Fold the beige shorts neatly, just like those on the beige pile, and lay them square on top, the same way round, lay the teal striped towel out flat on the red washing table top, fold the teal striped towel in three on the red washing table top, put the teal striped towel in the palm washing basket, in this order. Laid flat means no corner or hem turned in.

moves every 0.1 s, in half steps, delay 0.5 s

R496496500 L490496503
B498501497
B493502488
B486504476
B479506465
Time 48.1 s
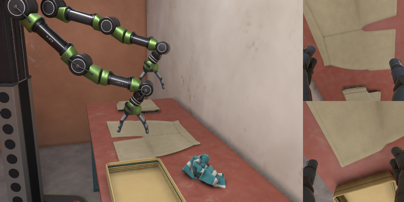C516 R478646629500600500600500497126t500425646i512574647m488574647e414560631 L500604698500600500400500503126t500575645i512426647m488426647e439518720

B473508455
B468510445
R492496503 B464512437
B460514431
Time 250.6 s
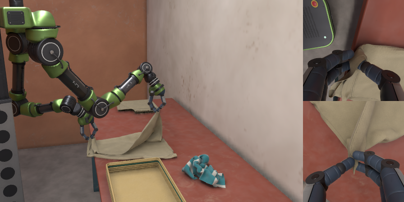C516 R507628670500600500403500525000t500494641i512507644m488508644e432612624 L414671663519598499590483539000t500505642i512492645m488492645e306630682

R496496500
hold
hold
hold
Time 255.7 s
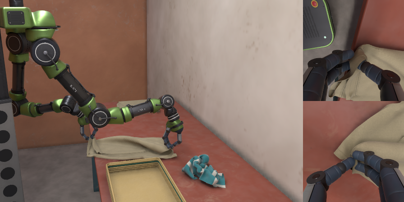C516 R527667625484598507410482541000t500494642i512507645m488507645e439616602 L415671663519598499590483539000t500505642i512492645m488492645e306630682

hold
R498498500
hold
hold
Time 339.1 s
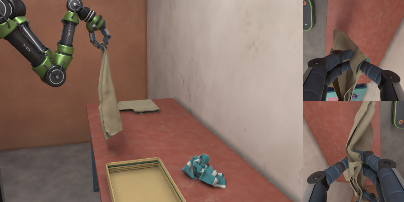C516 R441540648523595518404526487000t500490645i512507647m488506648e384570616 L432543682529596499589474537000t500505642i512492645m488492645e365572681

B500555499
B500558500
B501560500
B501563499
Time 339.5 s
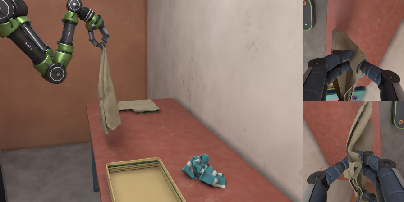C516 R436540665523595518404526488000t500490645i512507647m488506648e379570632 L428543699529596499589474537000t500505642i512492645m488492645e361572697

B500565499
B500566500
B500567500
B500568500
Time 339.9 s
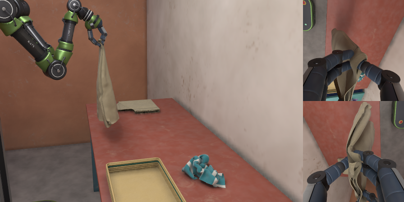C516 R429540692523595518404526488000t500490645i512507647m488506648e372570662 L421543726529596499589474537000t500505642i512492645m488492645e353572727

B500569499
B501569499
B500568499
B500567500
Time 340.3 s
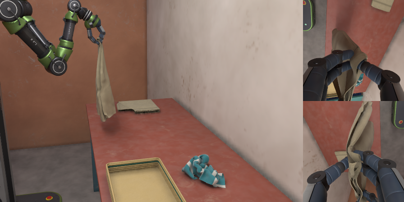C516 R422540720523596518404526488000t500490645i512507647m488506648e364570690 L414543754529596499589474537000t500505642i512492645m488492645e346572755

B500566500
B501564499
B500563499
B500561500
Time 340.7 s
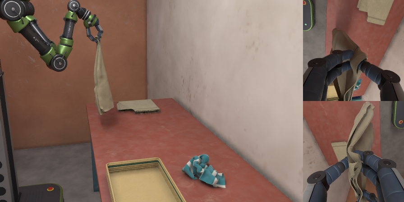C516 R416540745524595518404526488000t500490645i512507647m488506648e359570712 L408543779529596499589474536000t500505642i512492645m488492645e341572778

B500558500
B500554500
B500551499
B500548499
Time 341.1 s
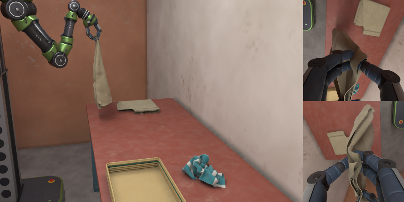C516 R409540774524596518404526488000t500490645i512507647m488506648e352570741 L401543808529596498589474536000t500505642i512492645m488492645e334572806

B500545500
B501541500
B501536500
B500531500
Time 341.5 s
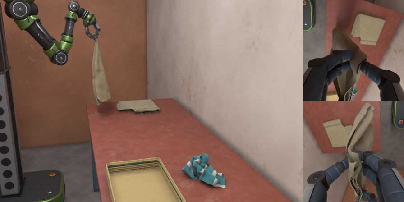C516 R402540799524596518404526488000t500490645i512507647m488506648e345570766 L394543833529596498589474536000t500505642i512492645m488492645e327572831

B500527500
B500522499
B500517499
B500512500
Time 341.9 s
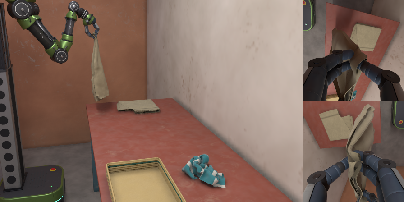C516 R397540818524596518404526488000t500490645i512507647m488506648e341570785 L390543852529596498589474536000t500505642i512492645m488492645e323572850

B500507500
B500503500
B501505497
B502511493
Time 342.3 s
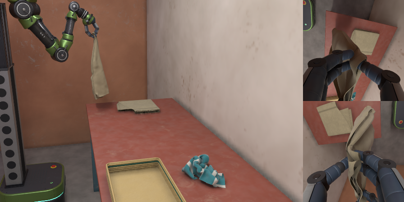C516 R395540830524596518404526488000t500490645i512507647m488506648e338570797 L387543864529596498590474536000t500505642i512492645m488492645e320572862

B503518488
B504524484
B505530480
B507536476
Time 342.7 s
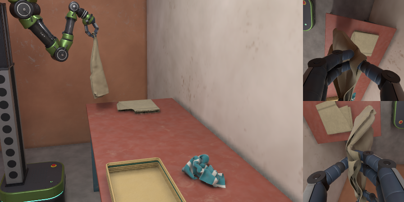C516 R394540833524596518404526489000t500490645i512507647m488506648e337570801 L386543867529596498590474536000t500505642i512492645m488492645e319572866

B508542473
B509547469
B510551466
B511555463
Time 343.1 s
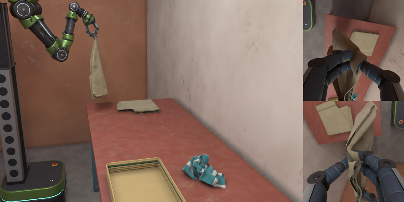C516 R394540834524595517404526492000t500490645i512507647m488506648e336570805 L388543869528596498591474533000t500505642i512492645m488492645e320572871

B512558461
B512561459
B513563458
B513565457
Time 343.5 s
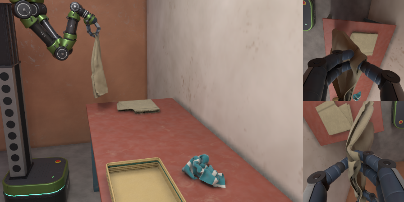C516 R395540843526595515403526501000t500490645i512507647m488506648e334570821 L391543878528596495593474524000t500505642i512492645m488492645e325572888

B514566456
B514566456
B513565457
B513564458
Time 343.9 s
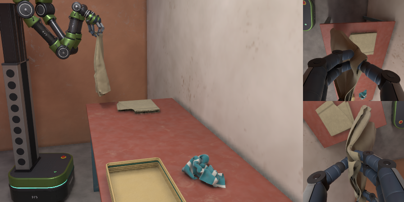C516 R397540854527595512404526513000t500490645i512507647m488506648e333570839 L398543888527596491596474513000t500505642i512492645m488492645e333572907

B513562459
B512559460
B511555462
B510552465
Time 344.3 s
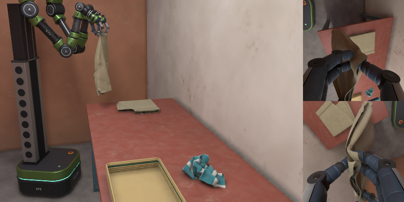C516 R400540865529596508407526526000t500490645i512507647m488506648e336570858 L406543899526596488597474500000t500505642i512492645m488492645e345572925

B509548468
B508543472
B507537475
B506532479
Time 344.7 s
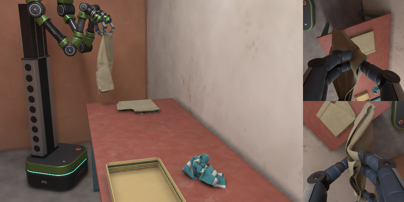C516 R405540875529596504411526537000t500491645i512507647m488506648e340570875 L415543908524596484596474487000t500505642i512492645m488492645e357572941

B505526483
B504519487
B502513491
hold
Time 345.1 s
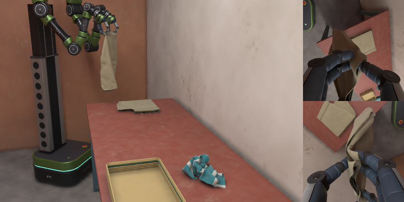C516 R409540881530596501414526544000t500491645i512507647m488506648e343570885 L422543913523596482594474479000t500505642i512492645m488492645e365572949

B501503497
B505506493
B509513487
B514519481
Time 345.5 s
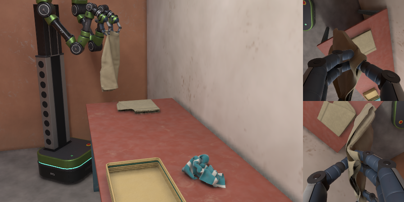C516 R412540884530596500417526549000t500491645i512507647m488506648e347570892 L427543916522596481593474474000t500505642i512492645m488492645e372572955

B518525475
B522531469
B526536463
B530540458
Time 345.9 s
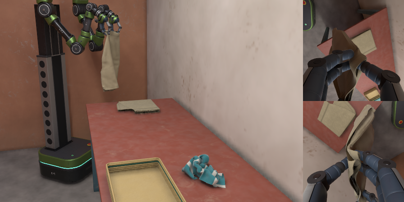C516 R412539884530595499418526551000t500491645i512507647m488506648e348570894 L427542915522596481592474473000t500505642i512492645m488492645e374572956

B533543454
B535547451
B538550447
B540552444
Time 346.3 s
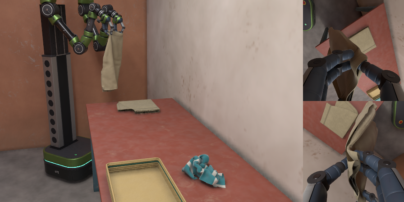C516 R420540881529596497422526558000t500491645i512507647m488506648e357570897 L438543911520596479590474465000t500505642i512492645m488492645e390572956

B541554443
B542556442
B543556440
B543556440
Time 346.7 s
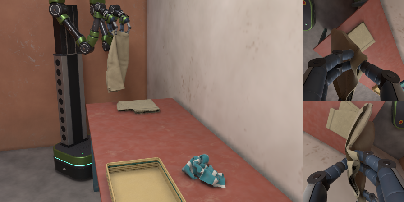C516 R430540875529595493432526568000t500491645i512507647m488506648e371570900 L451543902517596477584474452000t500505642i512492645m488492645e412572954

B543555442
B542554443
B540552445
B537549448
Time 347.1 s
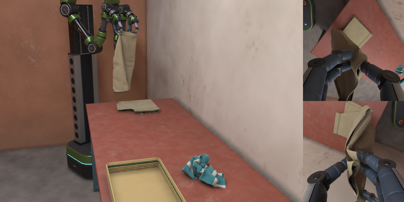C516 R440540867527596488443526578000t500491645i512507647m488506648e384570901 L466543891513596474575474440000t500505642i512492645m488492645e432572949

B535546451
B532542455
B528538459
B525534465
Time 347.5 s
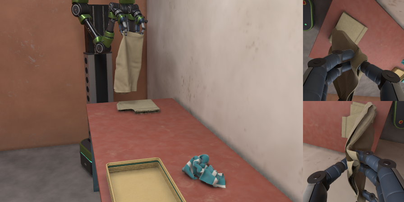C516 R451540855524596483460526588000t500491645i512507647m488506648e404570899 L481543872507596472562474426000t500505642i512492645m488492645e462572934

B521529470
B517523476
B512518482
B508512488
